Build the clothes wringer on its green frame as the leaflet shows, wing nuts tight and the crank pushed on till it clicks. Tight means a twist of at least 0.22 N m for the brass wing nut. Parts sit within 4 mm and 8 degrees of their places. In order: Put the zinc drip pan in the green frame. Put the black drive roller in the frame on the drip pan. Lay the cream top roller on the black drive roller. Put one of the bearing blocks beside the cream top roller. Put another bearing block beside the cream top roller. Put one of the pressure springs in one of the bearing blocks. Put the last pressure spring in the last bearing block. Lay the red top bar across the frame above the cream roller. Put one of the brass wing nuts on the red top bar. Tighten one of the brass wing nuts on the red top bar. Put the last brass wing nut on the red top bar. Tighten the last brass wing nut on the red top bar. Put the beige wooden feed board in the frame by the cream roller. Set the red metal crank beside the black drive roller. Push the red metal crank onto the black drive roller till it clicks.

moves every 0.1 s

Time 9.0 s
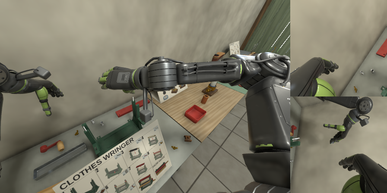C540 R473559331475575562405470497096t515488623i521606624m504606625r487607622l472604602e583532318 L404573327500600500528500404096t515512623i521394624m504394625r487393622l472396602e389583261 E486540

R516509484470521503500e498489497
R516508483473521502500e498489497
R516507483476521501500e498489497
R516506483479520500500
R515505484482518500500
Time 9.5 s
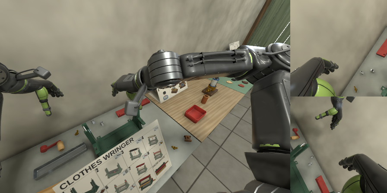C540 R482565322492596527413479545096t515488623i521606624m504606625r487607622l472604602e583526317 L404573327500600500528500404096t515512623i521394624m504394625r487393622l472396602e389583261 E486540

R514504485484517500500
R513503487486516499500e498493498
R512502488489514499500e498492497
R511501489491512499500
R509501491493510499500
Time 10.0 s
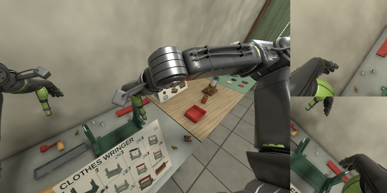C540 R489567315498600507429494570096t515488623i521606624m504606625r487607622l472604602e582523315 L404573327500600500528500404096t515512623i521394624m504394625r487393622l472396602e389583261 E486540

R507500493494508499500
R506499495496506499500
R504499496497504499500
hold
hold
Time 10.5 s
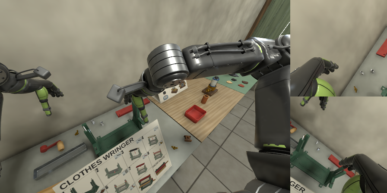C540 R491568313500600501434499576096t515488623i521606624m504606625r487607622l472604602e582521315 L404573327500600500528500404096t515512623i521394624m504394625r487393622l472396602e389583261 E486540

hold
hold
R501498499
R502497498
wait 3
R491509491496501497500t500505501i500495501m500494500r500494500l500496502
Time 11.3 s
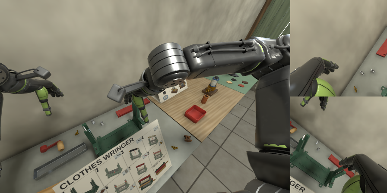C540 R491567313500600501434499575096t515488623i521606624m504606625r487607622l472604602e582521315 L404573327500600500528500404096t515512623i521394624m504394625r487393622l472396602e389583261 E486540

R481520482492501494500t500512501i500488501m500488500r500488500l500491505
R475525476489501491500t500513501i500486501m500488500r500488500
R473526475487501489500t500513500i500488500m500488500r500488500l501494503
R473528474486501489500t500512500i500489500m500488500r500488500l501491503e449504510
R476530476486501489500t500512500i500489500m500488500r500488500l501490502
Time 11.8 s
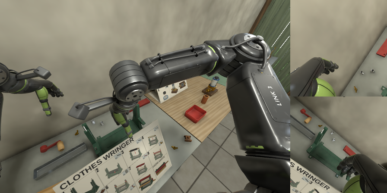C540 R480581301517597480438526574067t515506624i521587626m504589625r488589622l473593608e559521320 L404574327500600500528500404096t515512623i521394624m504394625r487393622l472396602e390583261 E486540

R483529482489501491500t500513500i500489500m500488500r500488500l500489501
R491526489492501494500t500504500i500499500m500499500r500494500l500493500
R497514495496501498500t501519497i500491499m500495499r500495500l500493500
R501504498t500502500i500496500m500495500r500496500l500494500
Rt500501500m500495500r500497500l500496500
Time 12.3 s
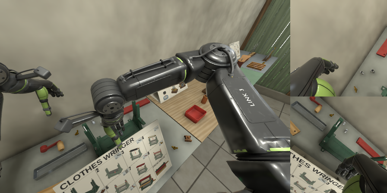C540 R475591295526591468443541571036t516524623i521574625m504577625r488576622l473578609e547527322 L404573327500600500528500404096t515512623i521394624m504394625r487393622l472396602e390583261 E486540

R502498499500500500500t500502500i500497500m500499500
Rt500498500i500499500m500499500
Ri500501500
R501500500i500502500
R502507501500500501500i500501500
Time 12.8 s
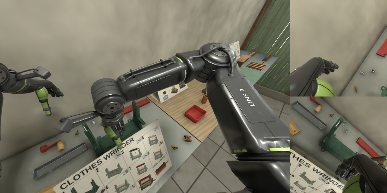C540 R475591295527591468443542571039t515520624i521574625m504575625r488575622l473577609e547527322 L404573327500600500528500404096t515512623i521394624m504394625r487393622l472396602e390583261 E486540

R503514503500500502500
R503518503
R502517501500500501500
R501513499
R501509499
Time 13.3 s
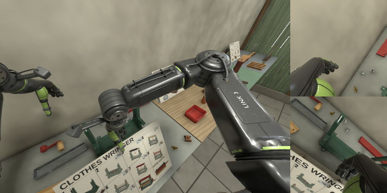C540 R475600296525591468442541571040t515519624i521574625m504575625r488575622l473577609e548532324 L404573327500600500528500404096t515512623i521394624m504394625r487393622l472396602e390583261 E486540

R502505499
hold
hold
R501498499
Rt500504500i500495500m500495500r500495500l500495500
hold
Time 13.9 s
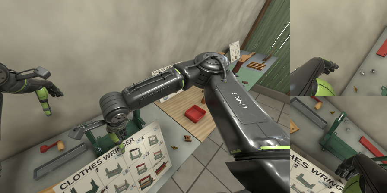C540 R475602296525591468442541571038t515520624i521573625m504574625r488574622l473576609e548533324 L404573327500600500528500404096t515512623i521394624m504394625r487393622l472396602e390583261 E486540

Rt500504500i500495500m500495500r500495500l500495500
Rt500503500i500495500m500495500r500495500l500495500
Rt500503500i500495500m500495500r500495500l500495500
Rt500503500i500495500m500495500r500495500l500495500
Rt500503500i500495500m500495500r500495500l500495500
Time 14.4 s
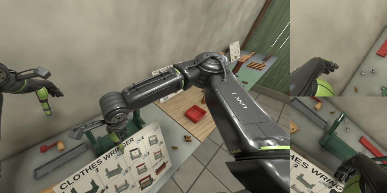C540 R475602296525591468442541571024t515525624i521565626m504565625r488566622l473567609e548533324 L404573327500600500528500404096t515512623i521394624m504394625r487393622l472396602e390583261 E486540

Rt500503500i500495500m500495500r500495500l500495500
Rt499504500i500494500m500495500r500495500l500495500
Ri500494500m500495500r500495500l500495500
Rt500504500i500494500m500495500r500495500l500495500
Rt500504500i500494500m500495500r500494500l500495500
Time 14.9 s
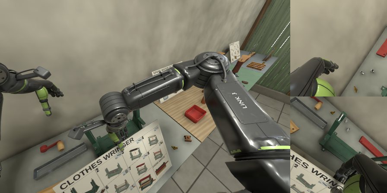C540 R475602296525591468442541571011t515530624i521556626m504557625r488558622l472559609e548533324 L404573327500600500528500404096t515512623i521394624m504394625r487393622l472396602e390583261 E486540

Rt500504500i500494500m500495500r500494500l500495500
Rt500504500m500495500r500495500l500495500
Rt500504500m500496500
Rt500504500
Rt500501500i500498499r500498499l500498500
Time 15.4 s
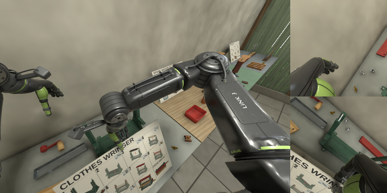C540 R475602296525591468442541571001t515535624i521551626m504552626r488552622l472553609e548533324 L404573327500600500528500404096t515512623i521394624m504394625r487393622l472396602e390583261 E486540

Rt500504499i500495498m500498499r500495499l500496500
Rt501508497i499493497m500497498r500498499
Rt501512496i499493497m500497498r500498499
Ri499494498r501498499l501499500
R501498498r501498499
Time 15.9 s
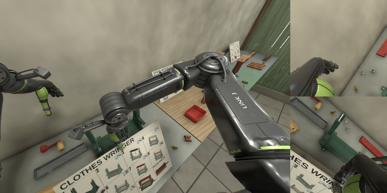C540 R475602296525591468442541571000t515536624i521549625m504550625r487550622l471550610e548533324 L404573327500600500528500404096t515512623i521394624m504394625r487393622l472396602e390583261 E486540

R502498494500499500500
R503498489500498500500l501498499
R503498488500498500500r500499500e497496499
R503498489
R503499493
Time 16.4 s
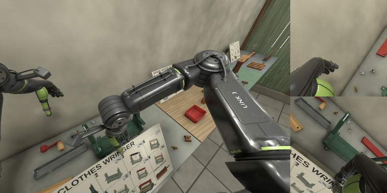C540 R476602292526591468440541569000t515536624i521550625m504550625r488550622l472549609e547532324 L404574327500600500528500404096t515512623i521394624m504394625r487393622l472396602e390583261 E486540

R502499497
hold
Ri500493497r500498499l500501500
Rt501509497i500495498m500499499r500499499
Rt500503499i500498499m500499500r500499500l499500500
Rt500499500i499501500m500501500r500501500l500501500
Rt500497500i500503500m500503500r500504500l500503500
Rt500495500i500505500m500505500r500505500l499505500
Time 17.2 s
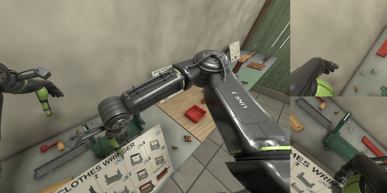C540 R476602291526591468440541569003t515534624i521552626m504552625r487552622l472551609e547532324 L404574327500600500528500404096t515512623i521394624m504394625r487393622l472396602e390583261 E486540

Rt500484500i500522499m500514499r500516500l500522500
Rt500487500i500523499m500518500r500520500
Rt500493500i500515499r500516500
Rt500499500i500503500m500508501l501507500
Rr500502500
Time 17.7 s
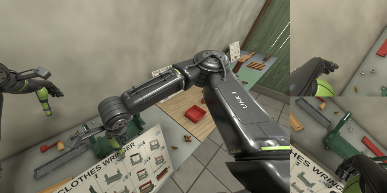C540 R476602291526591468440541569035t515522624i521573625m504571625r487573622l472574609e546532324 L404574327500600500528500404096t515512623i521394624m504394625r487393622l472396602e390583261 E486540

R501497500
R498488503
R495478506
R495474507
R496478506500499500500
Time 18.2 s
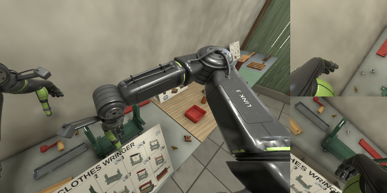C540 R474593294526591468440541569035t515522624i521572625m504572625r487573622l472575609e547529323 L404574327500600500528500404096t515512623i521394624m504394625r487393622l472396602e390583261 E486540

R498486504
hold
hold
hold
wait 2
Le491493493
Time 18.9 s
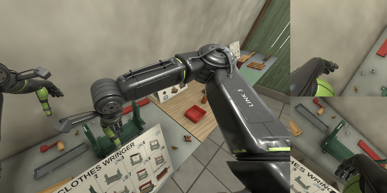C540 R473591295526591468440541569035t515522624i521572625m504572625r487573622l472575609e547528322 L404574327500600500528500404096t515512623i521394624m504394625r487393622l472396602e390583261 E486540

L502498500e482483486
Le479478483
Le481477483
L502498499e483477483
Le486476485
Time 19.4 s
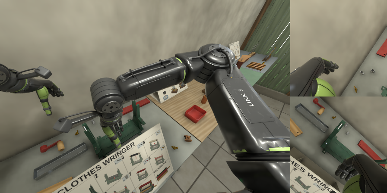C540 R473591295526591468440541569035t515522624i521572625m504572625r487573622l472575609e547528323 L404573327500600500528500404096t515512623i521394624m504394625r487393622l472396602e380571253 E486540

L502498499500501500500e488476486
L502499499e490477487
Le493484490
hold
hold
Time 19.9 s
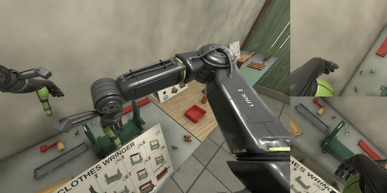C540 R473591295526591468440541569035t515522624i521572625m504572625r487573622l472575609e547528323 L404573327500600500527500404096t515512623i521394624m504394625r487393622l472396602e376562247 E486540

hold
hold
R516497508501500501500 L497511494500498500500t500490501i500510501m500511500r500511500l500508504
R531495517503500502500 L493525489500496500500t500489501i500512501m500512500r500512500l500509505
R542493523504500503500e551501498 L490536485499495500500t500493501i500506501m500511500r500511500
R547493526505500504500e558503493 L489540484499494500500t500495500i500504500l500501500
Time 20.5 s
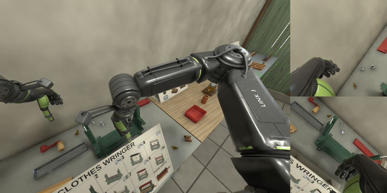C540 R482590300524593471439538570035t515522624i521572625m504572625r487573622l473575609e561528323 L402581324501600500531499405083t515502624i521405625m504404625r488404622l472403606e374565240 E486540

R549492528505500504500e561508489 L487543483499492499500t500488501i500506501l501502501
R548492528505500504500e560511484 L486543482498492499500t500497500i500503500m500501500r500501500
R547492528506500504500e559512479 L486542482498492499500t500487501i500505501m500505500
R548493528507500505500e556516474 L486543483499491499500t500504499i500499499m500501500
R549493527506500505500e555517469 L486543483499491500500
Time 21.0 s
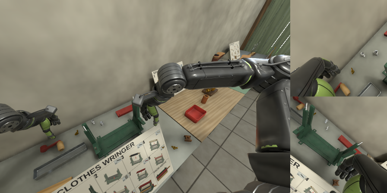C540 R508586319514597482436523573035t515522624i521572625m504572625r487573622l472575609e594533314 L393608314503600497546496411066t515491625i521411626m504410625r488407622l473406607e371569224 E486540

R549494527506500504500 L487543483498491500500i500497499m500498500
R549494527506500504500 L487544484498491499500
R548493528506500505500 L487544485499492499500t500501500
R548493528506500505500 L488545486499493500500
R548494527506500504500 L490543487499493500500
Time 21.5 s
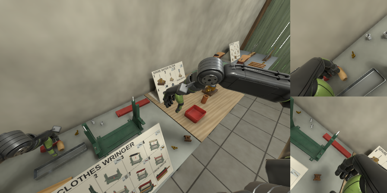C540 R533583336504600493435508575035t515522624i521572625m504572625r487573622l472575609e618544295 L386633306504600494559493420076t515499624i521408625m504408625r488407622l473406607e371572216 E486540

R548494527505500503500 L493536491499495500500
R545494526505500503500 L496527495500497500500
R538496523504500503500 L499514498500498500500
R529497517503500502500 L500504499
R516497508
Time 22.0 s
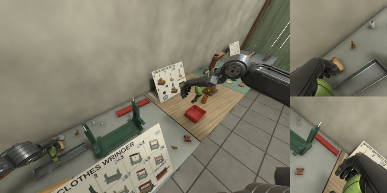C540 R552582349499600500435499576035t515522624i521572625m504572625r487573622l472575609e625550283 L384645303505600494563492423076t515499624i521408625m504408625r488407622l473406607e372576216 E486540

R505498502
R500499499
L500498499
hold
hold
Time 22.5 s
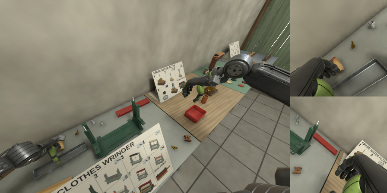C540 R555581351499600501435498576035t515522624i521572625m504572625r487573622l472575609e626550282 L384645303505600494564492423076t515499624i521408625m504408625r488407622l473406607e372576216 E486540

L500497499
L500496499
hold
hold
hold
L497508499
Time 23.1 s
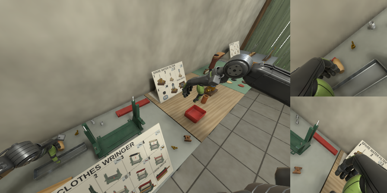C540 R555581351499600501435498576035t515522624i521572625m504572625r487573622l472575609e626550282 L384645303505600494564492423076t515499624i521408625m504408625r488407622l473406607e372575216 E486540

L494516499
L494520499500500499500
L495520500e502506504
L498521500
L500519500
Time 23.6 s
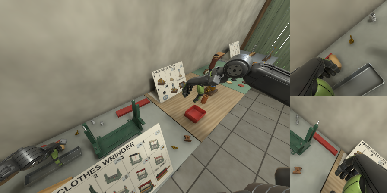C540 R555581351499600501435498576035t515522624i521572625m504572625r487573622l472575609e626550282 L381655303506600493563491423076t515499624i521408625m504408625r488407622l473406607e373579217 E486540

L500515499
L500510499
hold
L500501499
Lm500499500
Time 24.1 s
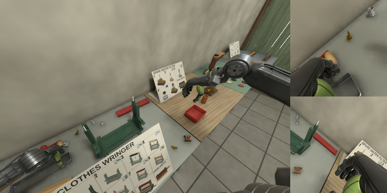C540 R555581351499600501435498576035t515522624i521572625m504572625r487573622l472575609e626550282 L381661303506600494563492423076t515499624i521408625m504408625r488407622l473406607e374581218 E486540

L500499499
L500497499
L500488499
L500478499
L500473499501502500500
L502472498500505500500
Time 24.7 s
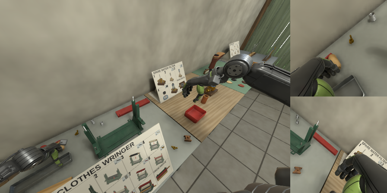C540 R555581351499600501435498576035t515522624i521572625m504572625r487573622l472575609e626550282 L381653303506600494563492422076t515499624i521408625m504408625r488407622l473406607e373578216 E486540

L506473494500509500500
L510477491500512500500
L510488492500511500500
L508498494500508500500
L504501496500504500500
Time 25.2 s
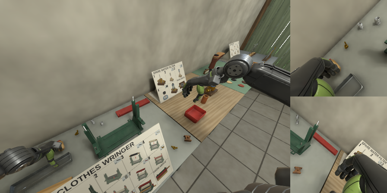C540 R555581351499600501435498576035t515522624i521572625m504572625r487573622l472575609e625550282 L385645300504600493548492413076t515499624i521408625m504408625r488407622l473406607e371571212 E486540

L501500498
hold
hold
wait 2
L498498498500506500500
L496498497500512500500
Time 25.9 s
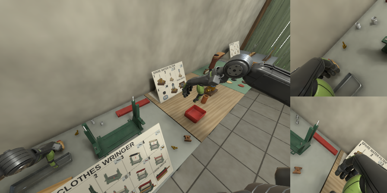C540 R555581351499600501435498576035t515522624i521572625m504572625r487573622l472575609e626550282 L386646300504600493547492412076t515499624i521408625m504408625r488407622l473406607e371571211 E486540

L494498496500516500500
L495498495500519500500
L495497495500519500500
L496497495500519500500
L496497496500520500500
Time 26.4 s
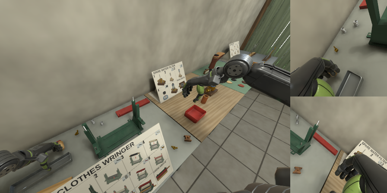C540 R555581351499600501435498576035t515522624i521572625m504572625r487573622l472575609e626550282 L383645297501600492513492401076t515499624i521408625m504408625r488407622l473406607e371566208 E486540

L496497496500520500500
L496497496500519500500
L496497496500519500500
L497497496500520500500
L497497496500520500500
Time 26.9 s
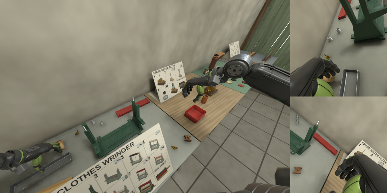C540 R555581351499600501435498576035t515522624i521572625m504572625r487573622l472575609e626550282 L380644296498600492477492403076t515499624i521408625m504408625r488407622l473406607e371564207 E486540

L497497496500520500500
L497497497500520500500
L497497497500519500500
L497497497500519500500
L496497497501520500500
